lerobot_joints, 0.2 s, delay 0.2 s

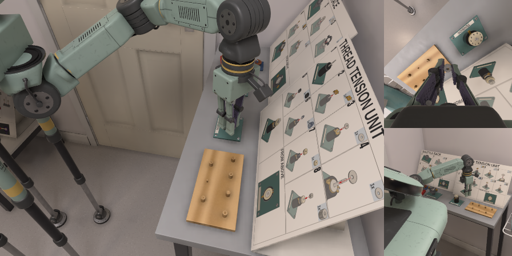R joints -30 115 82 82 65 101 -3, 742 -146 107, 0 -1 -100, 80 59 0, 16. Torso joints 592. Camera 642 -589 529, 1 71 -70, 100 -4 -2
{"j1.pos": -30.0, "j2.pos": 115.5, "j3.pos": 81.5, "j4.pos": 82.4, "j5.pos": 65.2, "j6.pos": 100.6, "j7.pos": -3.2, "grip.pos": 13, "t1.pos": 592.1}

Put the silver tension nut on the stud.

{"j1.pos": -37.2, "j2.pos": 115.2, "j3.pos": 81.2, "j4.pos": 82.9, "j5.pos": 65.7, "j6.pos": 101.0, "j7.pos": -28.6, "grip.pos": 10, "t1.pos": 592.9}
